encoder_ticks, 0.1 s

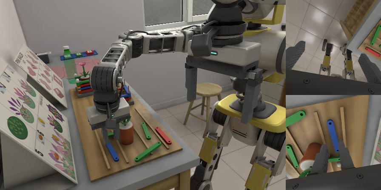R joints 96 18 -99 64 -88 96 -32, 544 -144 970, -5 -19 -98, 98 -21 -1, 21. L joints 129 31 -109 88 -57 94 -127, 447 140 1152, 0 0 -100, 0 -100 0, 110. Torso joints 411. Base. Camera 770 340 1355, -54 -72 -43, -78 62 -7
3140,2251,920,2776,1052,3139,1681,21,3519,2396,809,3046,1399,3122,600,110,411,0,0,2048

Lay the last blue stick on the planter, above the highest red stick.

3108,2248,909,2774,1033,3103,1686,21,3519,2396,810,3046,1399,3122,600,110,411,0,0,2048
